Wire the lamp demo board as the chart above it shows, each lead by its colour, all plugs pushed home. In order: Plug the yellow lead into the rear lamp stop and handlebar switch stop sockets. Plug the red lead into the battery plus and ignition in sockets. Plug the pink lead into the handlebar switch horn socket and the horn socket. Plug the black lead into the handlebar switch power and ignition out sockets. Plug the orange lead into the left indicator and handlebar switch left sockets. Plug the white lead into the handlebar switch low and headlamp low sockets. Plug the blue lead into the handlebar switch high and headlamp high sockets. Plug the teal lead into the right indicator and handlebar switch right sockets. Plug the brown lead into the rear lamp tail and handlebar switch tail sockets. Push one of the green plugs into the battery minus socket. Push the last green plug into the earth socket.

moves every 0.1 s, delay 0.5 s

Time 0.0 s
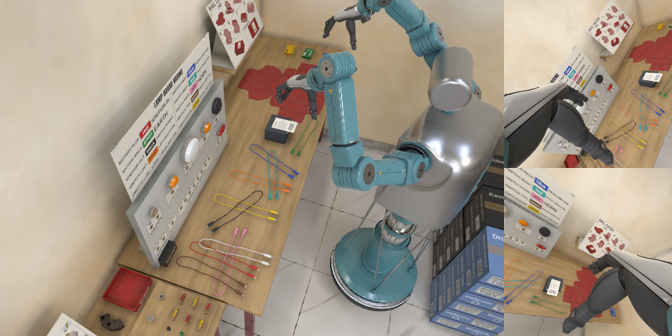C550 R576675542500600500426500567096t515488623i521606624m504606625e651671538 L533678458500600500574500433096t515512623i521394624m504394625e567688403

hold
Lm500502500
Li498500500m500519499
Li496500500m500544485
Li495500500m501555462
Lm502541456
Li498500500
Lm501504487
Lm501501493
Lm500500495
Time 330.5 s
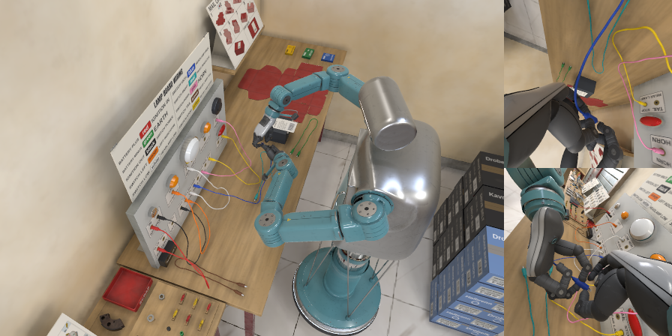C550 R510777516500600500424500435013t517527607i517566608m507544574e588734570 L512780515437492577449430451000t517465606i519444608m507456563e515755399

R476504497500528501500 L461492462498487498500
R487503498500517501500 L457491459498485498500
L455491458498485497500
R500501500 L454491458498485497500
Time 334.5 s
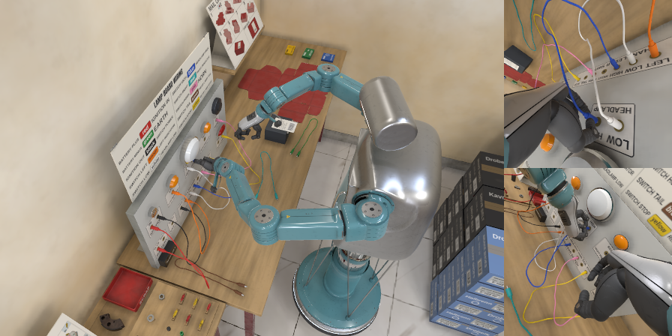C550 R495771513499600500401499489013t517527607i517566608m507544574e576730563 L443773487408503539470429436001t518465606i519444608m507455563e509736391

L491501501
Lt502481489i504518488
L491501500
hold
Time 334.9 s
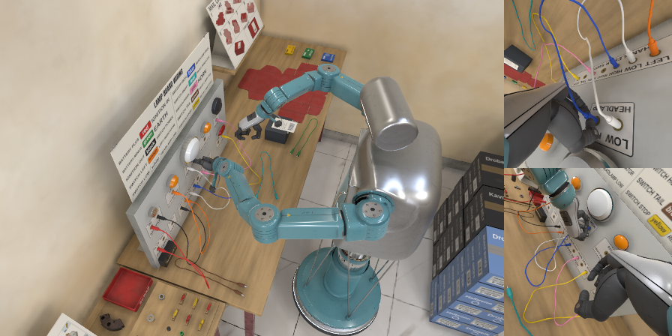C550 R495771513499600500401499489013t517527607i517566608m507544574e576730563 L442773488408503539470429436001t518466606i519444608m507455563e509736393

hold
hold
hold
hold
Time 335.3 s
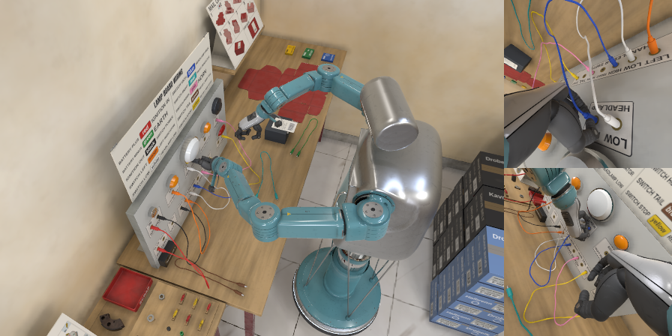C550 R495771513499600500401499489013t517527607i517566608m507544574e576730563 L442773488408503539470429436001t518466606i519444607m507455563e509736393

L494501501
L498500500
L499500500
L500500500
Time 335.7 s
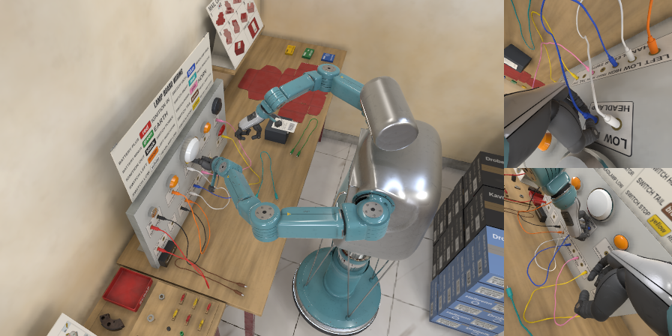C550 R495771513499600500401499489013t517527607i517566608m507544574e576730563 L442773488408504539470429436001t518466606i519444607m507455563e509736393

hold
hold
hold
hold
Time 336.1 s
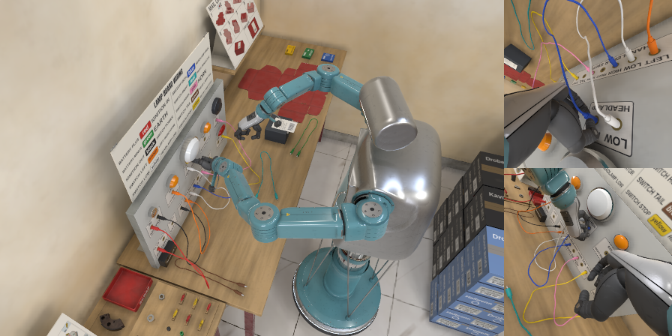C550 R495771514499600500401499489013t517527607i517566608m507544574e576730563 L442773488408503539470429436001t518466606i519444608m507455563e509736393

R502501502502498499500 L501500500t502487493i503512493
R503503505505494497500 Lt500497499i500503499
R503504506509488496500 Lt500501500i500499500
R504505506513482495500 L503499501t500502500
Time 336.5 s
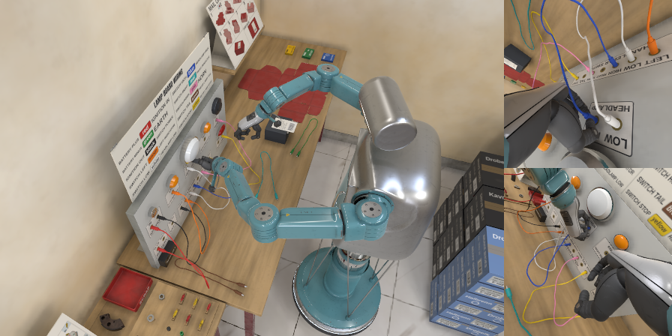C550 R495771514499600500401499489013t517527607i517566608m507544574e576730563 L442773488408503538471429436001t518466606i519444608m507455563e509736393

R504506508517477495500e494490496 L514495501t500503500i500498499
R505506508519473496500 L528490500t500503500i500498499
R506506509520471497500 L539484497t500506501i499492500m500501503
R507507510521470499500 L544480495500499500500t500504500i499492500m500501506
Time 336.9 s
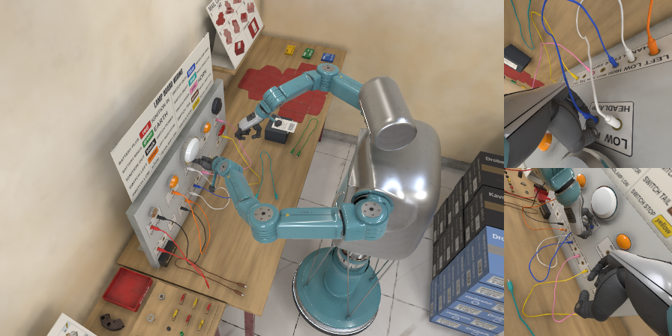C550 R496772515503600507402504480013t517527607i517566608m507544574e575729562 L442773488408503538471429436002t518466607i518444608m507455563e509736392

R508508511521469501500 L539479494501495498500
R508508511520469503500 L531482494502489495500m500500506
R508508511519468505500 L529491495503481491500m500500505
R508509512519468506500e517498512 L530502495505474487500m500501505
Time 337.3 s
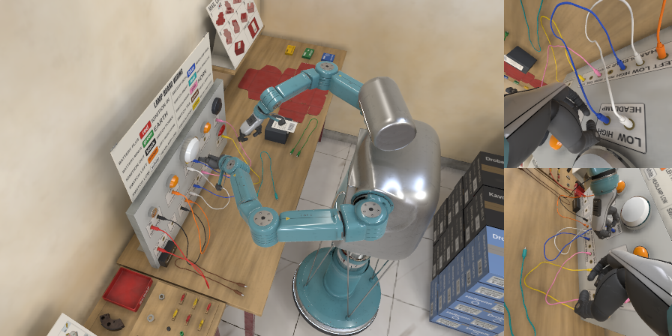C550 R498775520500594535417519448013t517527607i517566608m507544574e574725561 L453769488408504539470429436008t518470607i518440607m507455563e509737387

R508508511518467508500 L529512496507468485500
R507507509517466510500 L526519497509465483500
R507507509516465511500 L524523498511464482500
R506506508514465511500 L522525499512464482500e512518537
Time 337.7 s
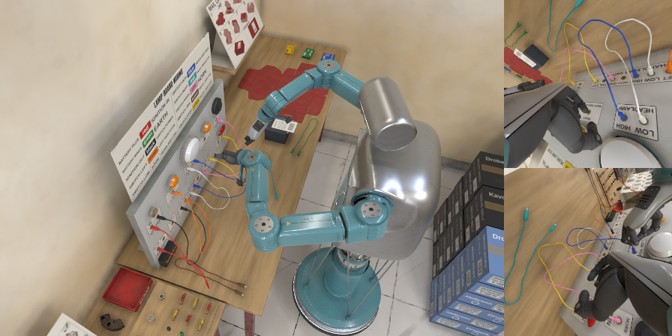C550 R500777526474579556446536424013t517527607i517566608m507544574e578726564 L468762484403510524476433430013t518473606i517434607m507456571e509737387

R506505507512468511500 L520527499513465483500e513518531
R505504506510472511500 L518528498514466484500
R504503505506480508500 L517529498516467484500
R503503504503488505500 L515530498518468485500
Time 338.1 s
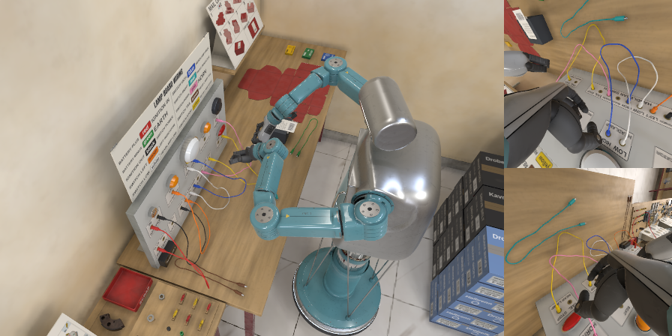C550 R502780530436558551481552417013t517527607i517566608m507544574e588726571 L479770481408533479500447415013t518473606i517434607m507457574e512745402

R501502503502494502500 L513531497519469487500
L511531497520470488500
L510532497521471490500
L509533498522472492500
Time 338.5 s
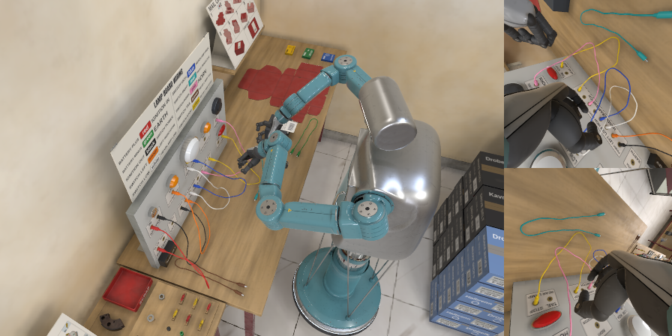C550 R503781531413541527506563423013t517527607i517566608m507544574e599727575 L489783479439561449533461414013t518473606i517434607m507457574e518753413

L508533498523473493500
L508532497523474495500
L507529497523477497500
L507526498521479498500e518524480
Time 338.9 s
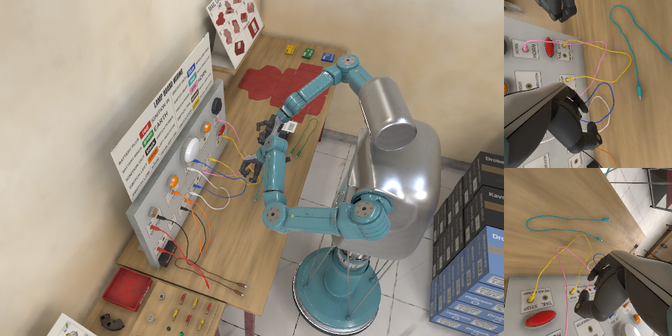C550 R503781532411539523509564424013t517527607i517566608m507544574e600727576 L495797478476584452564477427013t518473606i517434607m507457574e524765412

L506522498517483499500
L505518499513488501500
L504514500508493501500
L503511500504497500500
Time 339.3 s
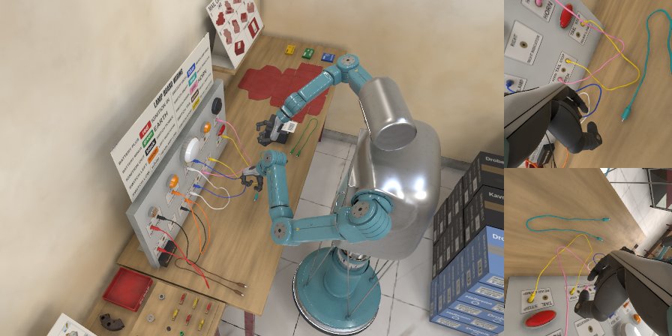C550 R503781532411539523509564424013t517527607i517566608m507544574e600727576 L500811478498598479587492451013t518473606i517434607m507457574e533778405

hold
L500502500
hold
hold
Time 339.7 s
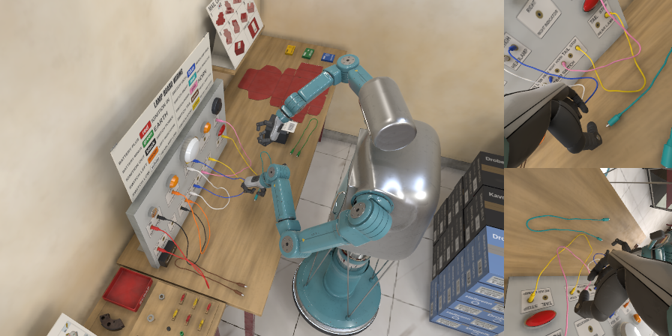C550 R503781532411539523509564424013t517527607i517566608m507544574e600727576 L502819478500600499595499468013t518473606i517434607m507457574e539785400

L501510503500500501500
L502520507
L503525507
L503525505
L501521502
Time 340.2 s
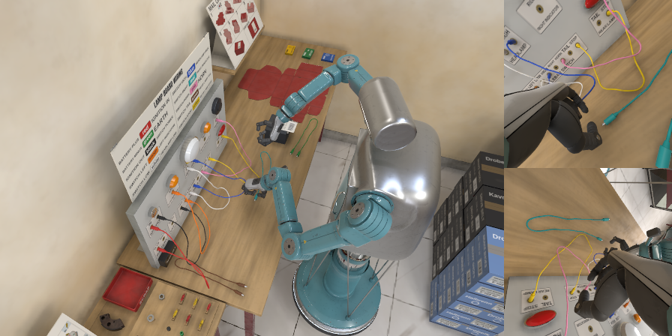C550 R503781532411539523508564424013t517527607i517566608m507544574e600727576 L502821478500600500595500469013t518473606i517434607m507457574e540786399

L500515501
L500508500
hold
hold
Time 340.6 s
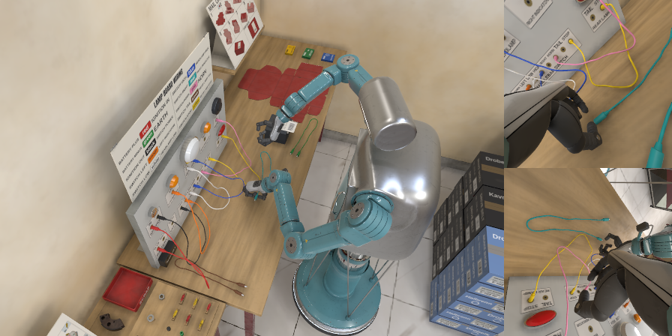C550 R503781532411539523508564424013t517527607i517566608m507544574e600727576 L503831481500600500595500469013t518473606i517434607m507457574e543787401

Li500500501
Lt500499500
hold
hold
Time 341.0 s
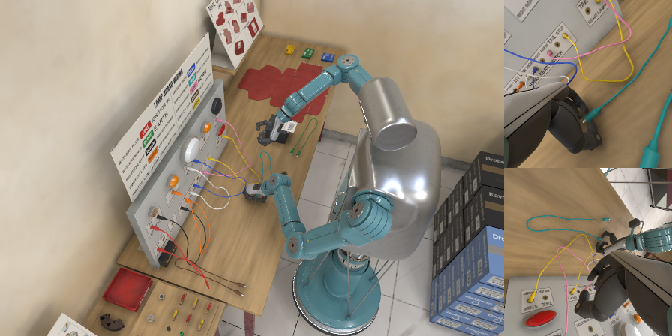C550 R504781532411539523508564424013t517527607i517566608m507544574e600727576 L503834481499600500595501469012t517473606i518434607m507457574e544788401

Lt500497501i500502501
Lt500495501i500504501
Lt500496500i500505500
Lt500497500i500505500
Li500505500
Lt500498500i500504500
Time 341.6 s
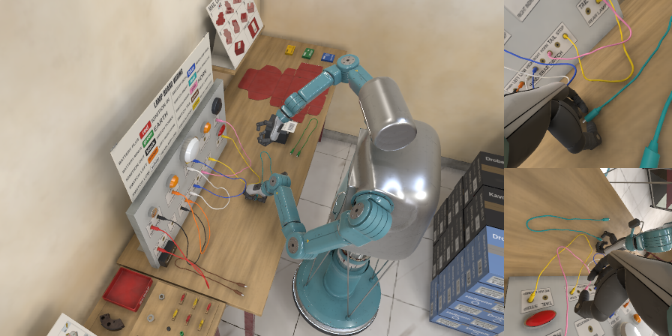C550 R503781532411539523508564424013t517527607i517566608m507544574e600727576 L503834481499600500595501469011t517472606i518435607m507457574e544788401

Lt500498500i500504500
Li500500501
Lt501496498i501504498m500500499
Lt501491495i502509495m500500497
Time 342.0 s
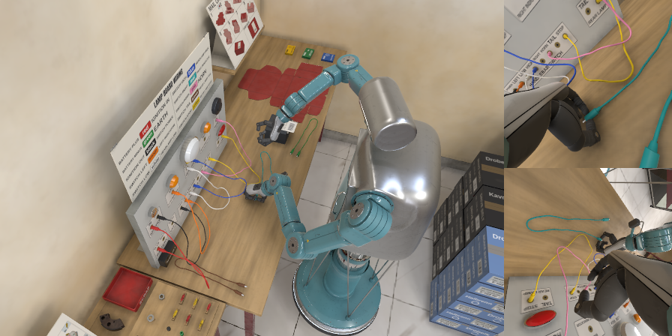C550 R503781532411539523508564424013t517527607i517566608m507544574e600727576 L503834481499600500595501469004t517467606i518440607m507457574e544788401

R500499498 L501501500t502487492i503514492
R501498488 L501493500m500500497
R503496476 L501483500t502487493i503513493m500500497
R505495464500498502500 L499471500500504500500i503513493m500500497e489493496
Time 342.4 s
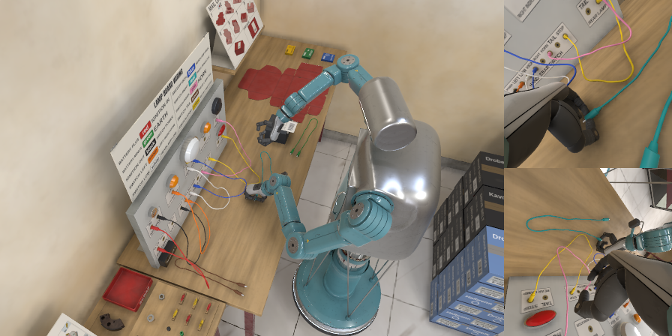C550 R503781532411539523508564424013t517527607i517566608m507544574e600727576 L503834481499600501595501469001t518466606i518442607m507457574e544788401

R506494456500495505500 L499461500500511500500m500500497e483489493
R506493450501491509500 L499451500500522500500t501486493i503514492m500500497e476484487
R507492446501487512500 L499443500500531499500e470478485
R507492446501485513500 L498439500499536499500m500500497e468472486
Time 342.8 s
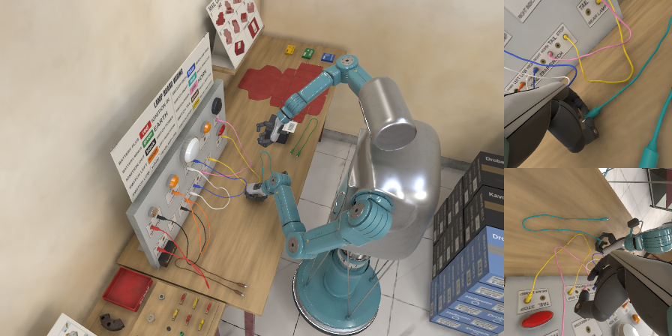C550 R504780527411539523508564424013t517527607i517566608m507544574e598728575 L503831481500600500595500469000t518464605i519444607m507457570e543788402

R507492447501484514500 L497440499499537499500e468468489
R506493452500484514500 L493447495500537499500
R506494459500485513500 L489457490500536499500i503515491m500499498
R505495468500487511500 L487469488500530499500
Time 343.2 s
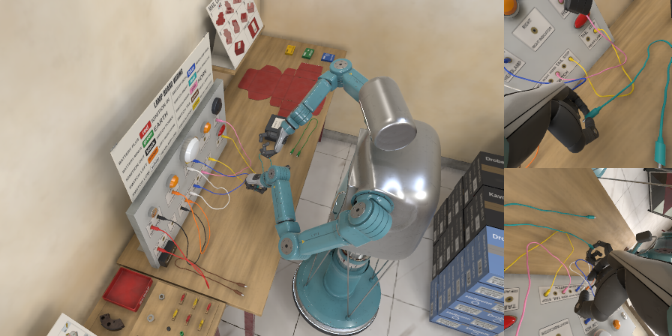C550 R507777505404527512510566426013t517527607i517566608m507544574e591732572 L503811481500600500582501442000t518464605i519444607m507457566e533781396

R503497477500490509500 L488480488500522499500
R501499489 L492490493501512500500
R501500497 L496497498501504500500
L500500500
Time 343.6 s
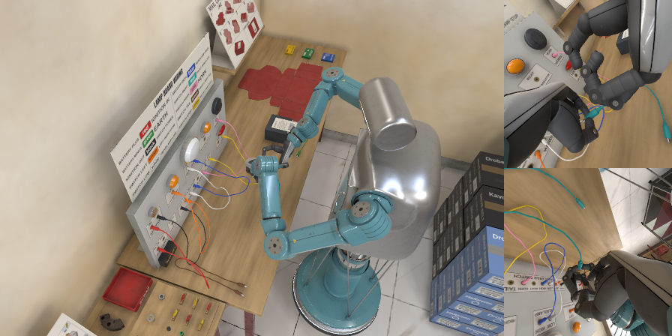C550 R509773484401508489513569429013t517527607i517566608m507544574e585740567 L500789479500600500540500408000t517464605i519444607m507456564e521768391

hold
hold
hold
hold
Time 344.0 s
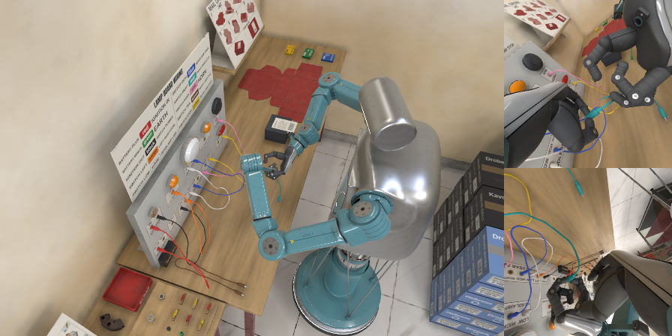C550 R510772477402500481514570430013t517527607i517566608m507544574e583742566 L497783476500600500520500402000t517464605i519444608m507456563e519763389

R492508498500501501500
R484516496500503502500
R480518494500505502500
R479516495500505502500
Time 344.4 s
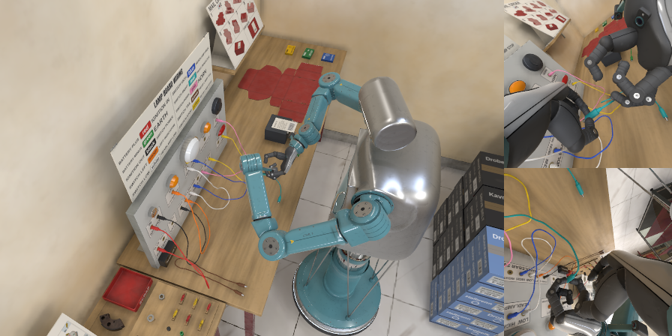C550 R510772477402500481514570430013t517527607i517566608m507544574e583742566 L497783476500600500520500402000t517464605i519444608m507456563e519763389

R482510497
R486505498
R492502499
hold
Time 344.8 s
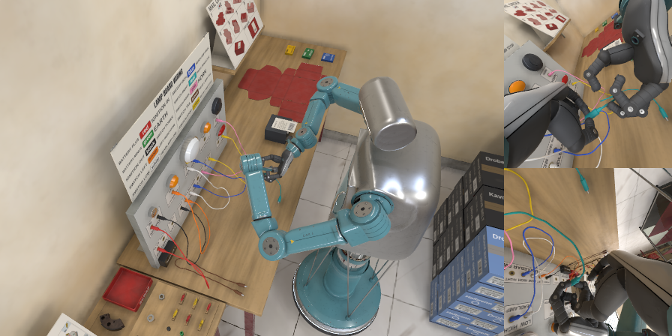C550 R504777476401498485509571430013t517527607i517566608m507544574e580748562 L497783476500600500520500402000t517464605i519444608m507456563e519763389

hold
hold
Rt500501500i500499500
Rt501505500i501495500
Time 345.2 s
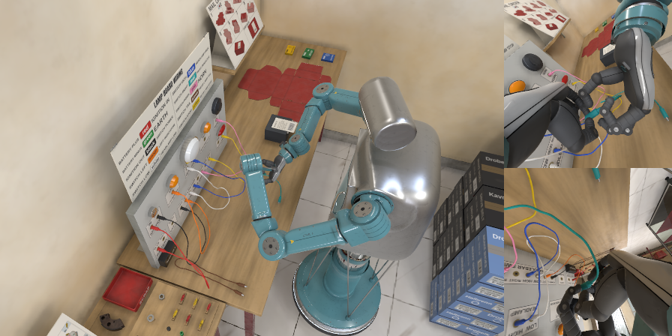C550 R498780475401497487507571430013t517527607i517566608m507544574e577751559 L497783476500600500520500402000t517464605i519444608m507456563e519763389

hold
Ri500495500
Rt500502500i500495500
Ri501495500
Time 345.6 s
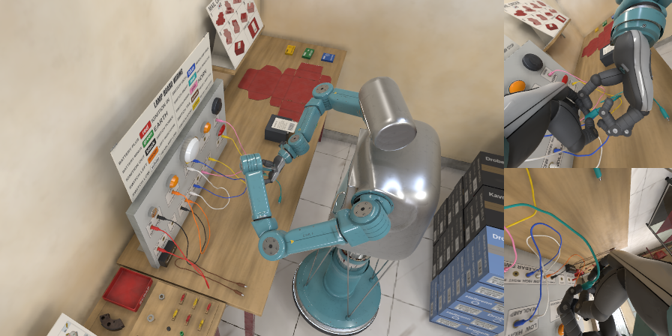C550 R498780475401497487507571430013t517527607i517566608m507544574e577751558 L497783476500600500520500402000t517464605i519444608m507456563e519763389

Rt500502500i501495500
Rt500503500
Rt500500499i500498499
Rt501508495i502491494m500500498
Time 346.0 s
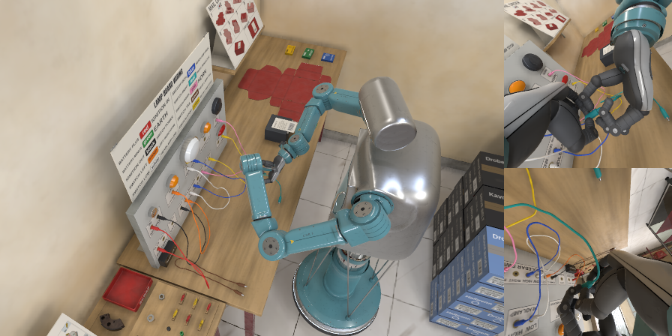C550 R498780475401497487507571430005t518532607i518560608m507544574e577751559 L497783476500600500520500402000t517464605i519444608m507456563e519763389

Rt502515491i503485490m500500497
Rt502518489i503483488m500500497
Rm500500497
Rt502518489i504481487m500500497
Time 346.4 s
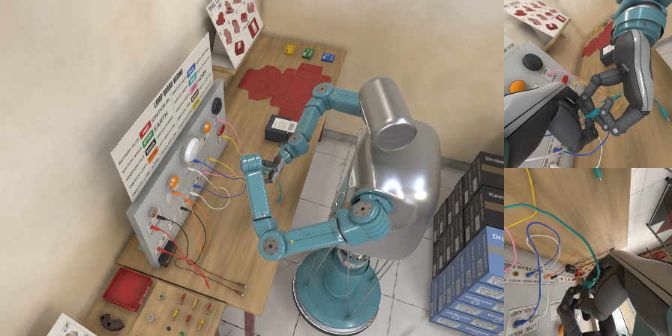C550 R498780475401497487507571430002t518533607i519557609m507544574e577751559 L497783476500600500520500402000t517464605i519444608m507456563e519763389

Rm500500497
R500500500m500500497
hold
Rm500500497 Lt502487493i502513492m500499500
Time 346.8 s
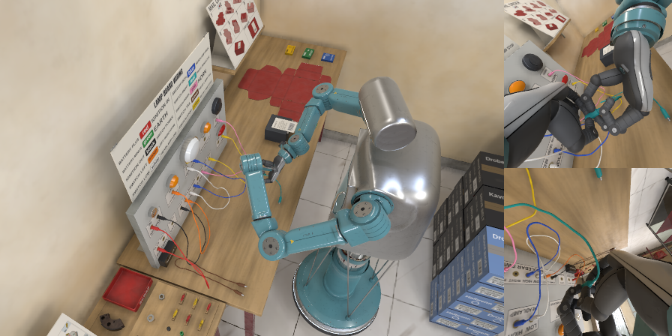C550 R498780475401497487507571430000t518535606i519557608m507544570e577751558 L497783476500600500520500402000t517464605i519444608m507456563e519763389

Lt501494497i501506497
Lt500501500i499500500m500501500
Rm500501498 Lt500501500i500499500m500501500
Lt500502500i500499500
Lt500502500i500499500
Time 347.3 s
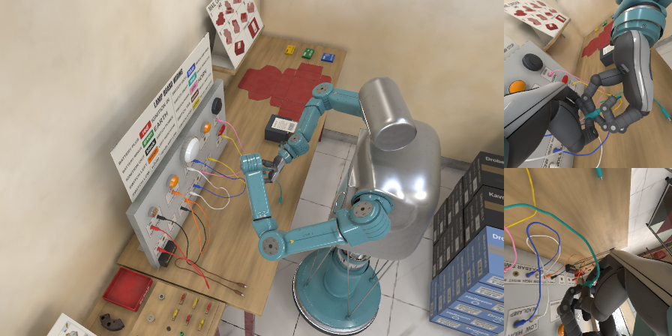C550 R498780475401497487507571430000t517535606i518556608m507544565e577751558 L497783476500600500520500402000t517464605i520444608m507455563e519763389

Lt500504501i500497499
Lt500508500i499491499m500501505
Lt500506500m500502507
Lt500502500i498495500m500501507
Li499499500m499500506
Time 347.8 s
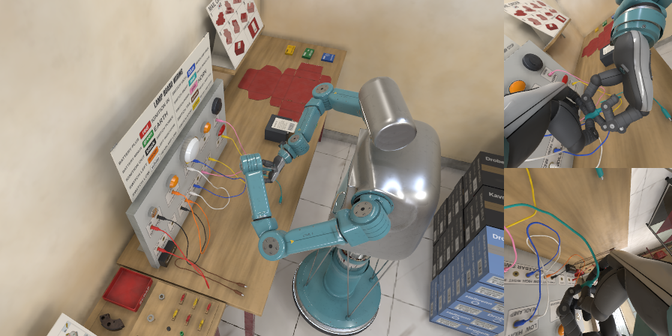C550 R498780475401497487507571430000t518535606i519556608m507545563e577751558 L497783476500600500520500402002t517466606i519442608m507456563e519763389

Lm499499505
L500499500
L500490500
L501478500
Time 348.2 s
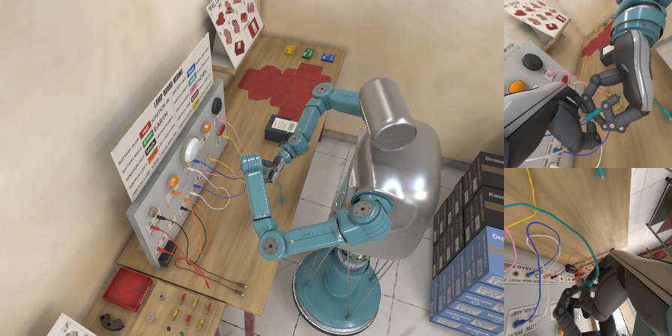C550 R498780475401497487507571430000t518536606i519556608m507545563e577751558 L497783476500600500520500402013t517473606i518434607m507458568e519763389

R509500502 L508478500500499500500
R521501505 L517487499500497500500
R523505517500503498500 L524499498500492500500
R516511533501506496500 L529509498499487500500
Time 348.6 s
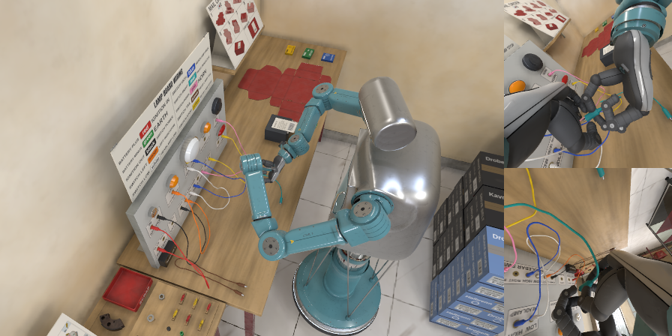C550 R498780475401497487507571430000t518536606i519556608m507545563e577751558 L497783476500600500520500402012t517472606i517433607m506457574e518763389

R506515545501508494500e525489519 L532521499499481500500
R498516551501511492500e521485517 L533531500500476500500
R493516553501512491500 L531539499500472500500
R493516551500512491500 L528543499500470500500
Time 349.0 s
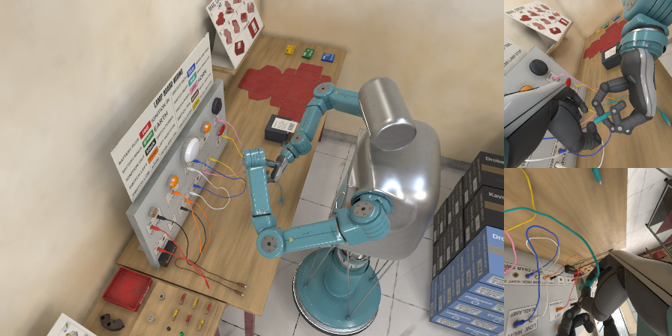C550 R504781477401497487507571430000t517536606i519556608m507545563e583752562 L502775476500600501524501403012t517472606i517433607m506457574e518762389

R494514544500511492500 L523547499500469500500
R495511535500509494500 L519549499500469500500
R497507521500506496500 L515548499500469500500
R499502509 L513545499500469500500
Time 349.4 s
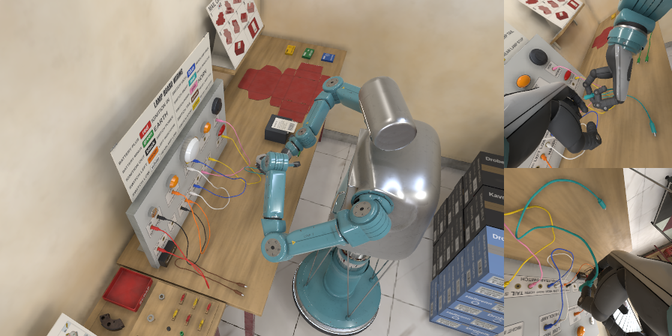C550 R506787497400507501504571430000t517535606i519556608m507545563e592746569 L515786475500600500552500415012t517472606i517433607m506457574e525772390

L511537499500475501500
L508527499499484501500e516509508
L504516500500492500500
L502506500500497500500
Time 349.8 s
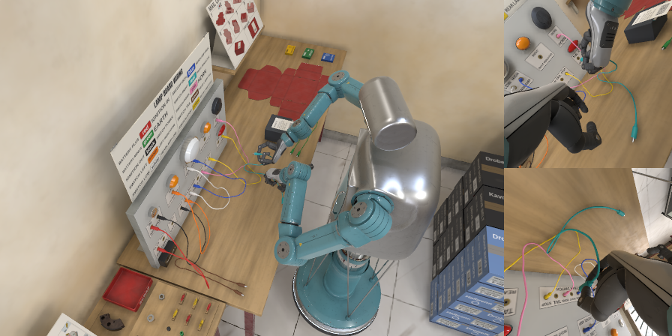C550 R503793515403517515501571429000t517535606i519556608m507545563e596743572 L525806474501600500585499447012t517472606i517433607m506457574e538785394

hold
L500500500
hold
hold
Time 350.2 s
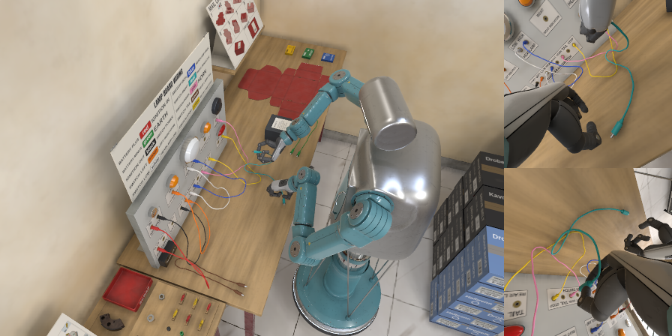C550 R503793516403518517501571429000t517535606i519556608m507545563e596743572 L529820474500600499597500476012t517472606i517433607m506457574e547790397

L506509501500494500500
L512519503500487500500
L513524504500483500500
Rt503518490i505481485 L511525503500482500500
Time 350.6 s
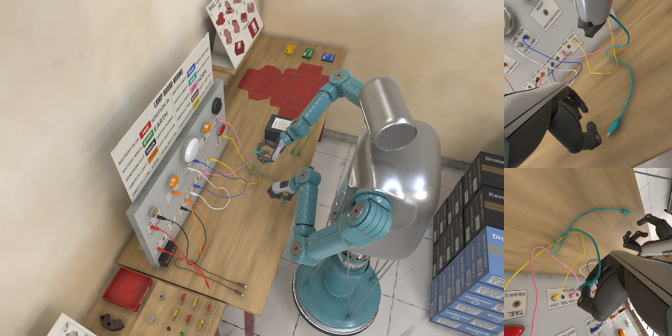C550 R503793516403518517501571429000t517535606i519556608m507545563e596743572 L529821474500600500597500478012t517472606i517433607m506457574e547790398

L506522501500487500500
L502516500500494501500
L501508500
L501503500
